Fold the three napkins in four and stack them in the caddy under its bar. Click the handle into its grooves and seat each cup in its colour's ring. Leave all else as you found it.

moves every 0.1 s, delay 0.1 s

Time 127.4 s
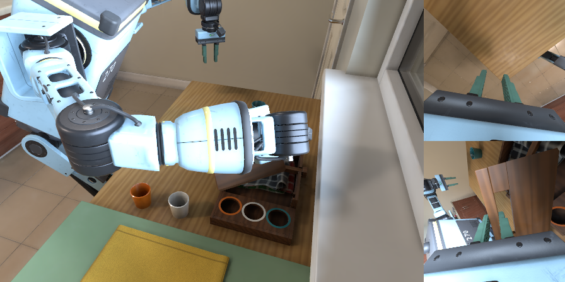C539 R518604385477557579519582446021e455569338 L498621535500600500404500473035e460563603

R509492471521531501500e458516480
R510494468521530500500e460519484
R510498467521526499500e467521489
R509501469520517498500e483526498
R508506473517509497500e499533506
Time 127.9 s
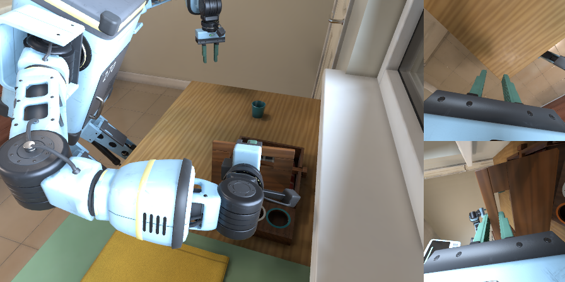C539 R523602369523522595496598479021e434578328 L498621535500600500404500473035e460563603

R508509474516505496500e508536512
R505507481512503496500e508527511
R501503492506501498500
hold
hold
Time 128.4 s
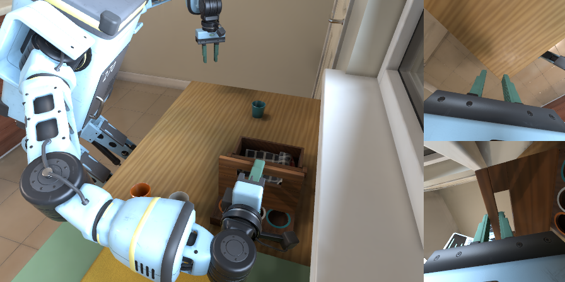C539 R525605359531500595500600500021e436592332 L498621535500600500404500473035e460563603

hold
hold
R505501515e500507503
R509503530500499501500e502515506
R511504537501499501500e503518508
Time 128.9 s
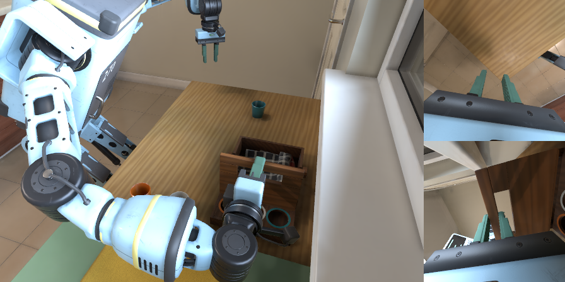C539 R527606364530500595500600500021e436593332 L498621535500600500404500473035e460563603

R511503533e504519510
R507507520e505517510
R503512506e504514508
R500511500e501511506
R498506501e499509504
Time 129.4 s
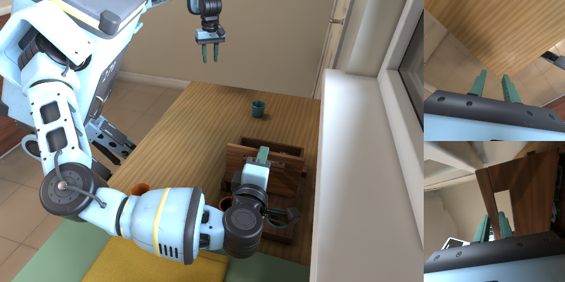C539 R530610375530499595499600501021e438602337 L498621535500600500404500473035e460563603

R499506501e500506503
R501504500e502505503
R501502499500500500500e502503502
hold
R500499500
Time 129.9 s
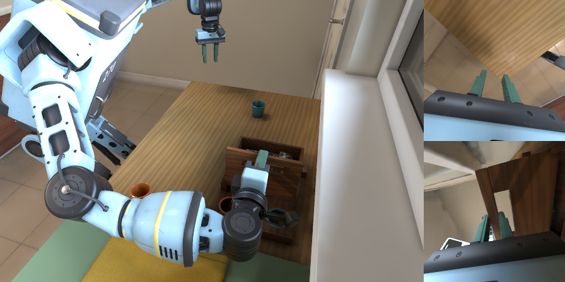C539 R530612375530500595499600501021e438605339 L498621535500600500404500473035e460563603

hold
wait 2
R500511500
R500521500e504514510
R500524500
R500521500
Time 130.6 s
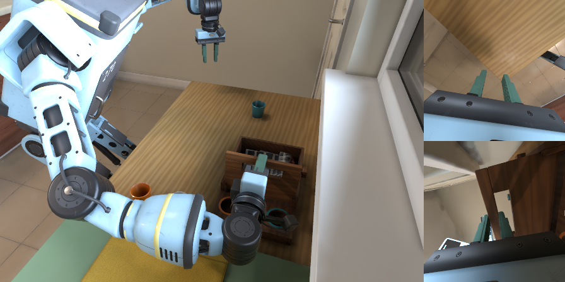C539 R530617375530500595499600501021e439608341 L498621535500600500404500473035e460563603

R500518500
R500515500
hold
R501515500
hold
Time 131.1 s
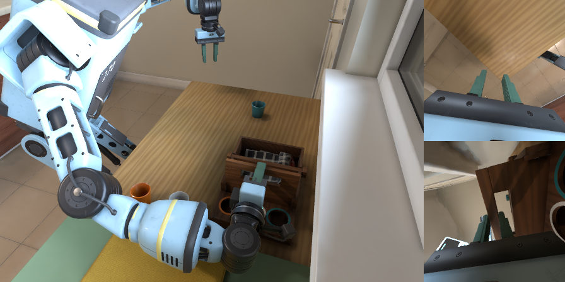C539 R530621375530497595500600503021e440611344 L498621535500600500404500473035e460563603

hold
R501506500
R501498500
R501496500
hold
hold
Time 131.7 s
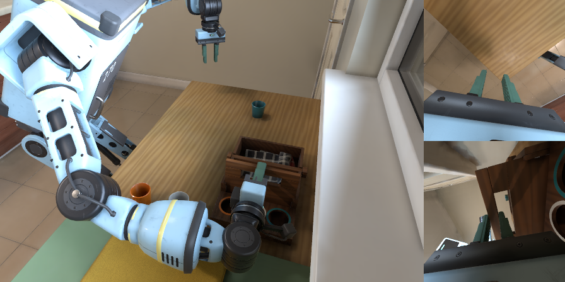C539 R530621375529499596499600501021e440610343 L498621535500600500404500473035e460563603

hold
hold
R500501500500500500510
R500503500500500500518
hold
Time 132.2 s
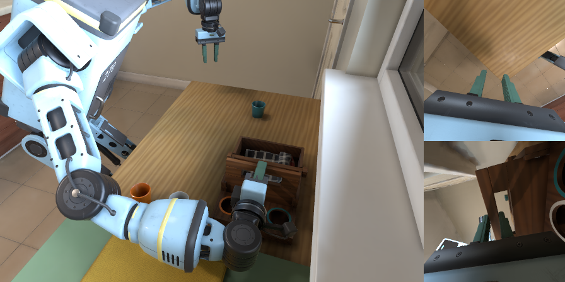C539 R530621375529500596499600500027e440610343 L498621535500600500404500473035e460563603

R498503497
R493501480
R489501466
R492500474
hold
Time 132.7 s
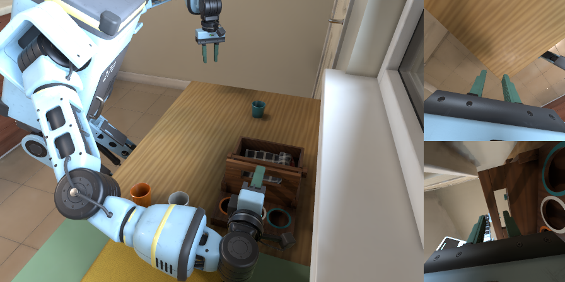C539 R528622367529500596499600500039e440608342 L498621535500600500404500473035e460563603

hold
R500500501
R500497501499500499504
R500478508493499497500
R501459517485499494508e486479481
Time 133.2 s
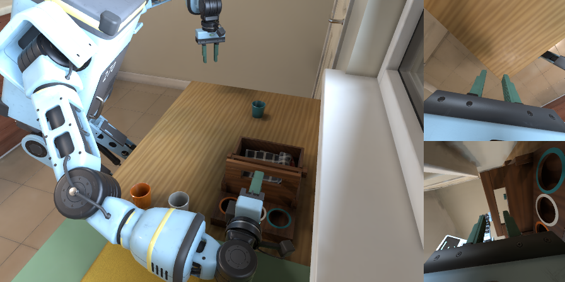C539 R527621365529500596499600500041e440608341 L498621535500600500404500473035e460563603

R502455527481498492500e487474481
R502462536481498492504
R503472545482498492500
R504480551482498492504
R505489555483499493500
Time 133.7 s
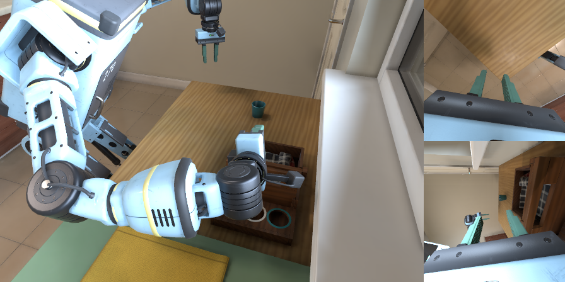C539 R528601381528527592513594469053e436597334 L498621535500600500404500473035e460563603

R505495557484499493504
R505501558485498493500e520496508
R506505558486498494504e525497512
R506509557486499494500e528499516
R506512557486499494504
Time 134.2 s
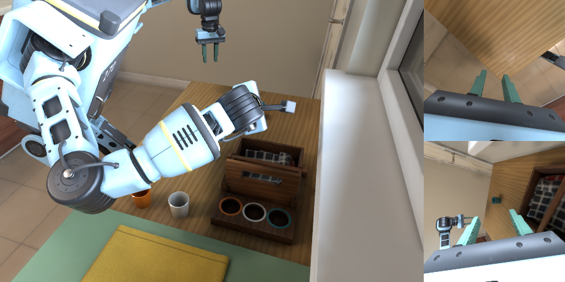C539 R531599412530550581526578443065e445595338 L498621535500600500404500473035e460563602

R505514556486499494500
R505517556487498494500
R506519555486498494500
R506521554486499494504
R506523553485499494500e532499539
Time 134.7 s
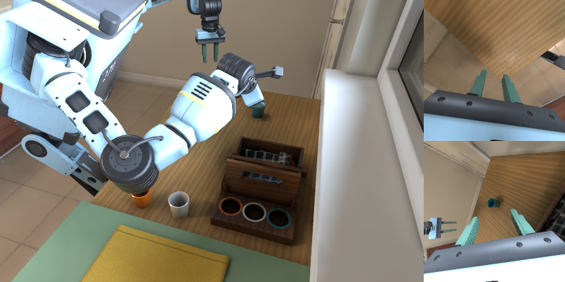C539 R534608442535566567536557426069e463596352 L498621535500600500404500473035e460563602

R506526552484499493500
R506529549482498492500
R505533546480498492500
R506536538477498491500
R505537530476498490500
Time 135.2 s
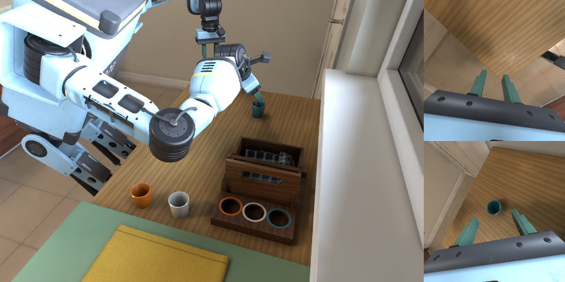C539 R536622470543578545544525414073e479596377 L498621535500600500404500473035e460563602

R503523516484499493500e509496529
R501508504
hold
hold
hold
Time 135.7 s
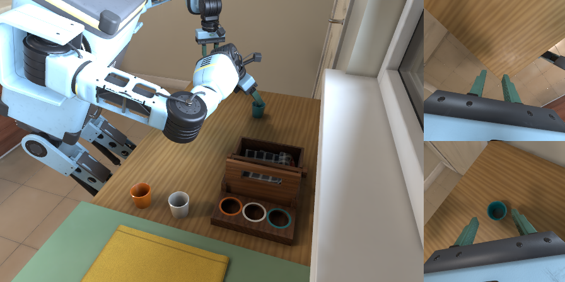C539 R538632478551582527547500412073e483595390 L498621535500600500404500473035e460563602

hold
R503506499
R506512498500500500496
R509515500
R510516503500500500496
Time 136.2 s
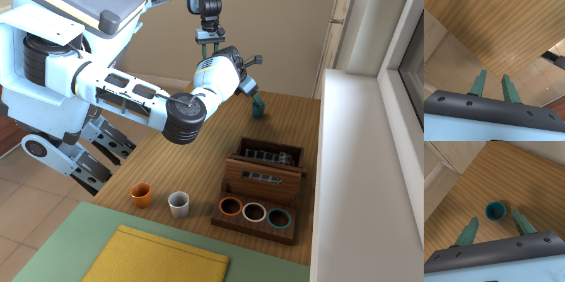C539 R539634478551582527547500412071e483596390 L498621535500600500404500473035e460563603

R509516505
R509515505
R506509503
hold
hold
